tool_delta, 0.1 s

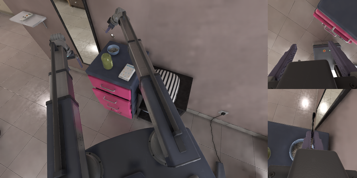R -228 628 962, -57 76 31, 32 -14 94, 6. L -432 685 605, 0 100 0, 95 0 30, 80. Camera 839, 0 85 52, 100 0 0

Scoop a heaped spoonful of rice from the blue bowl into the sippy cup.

R504501496500499500494 L500500493500500500500
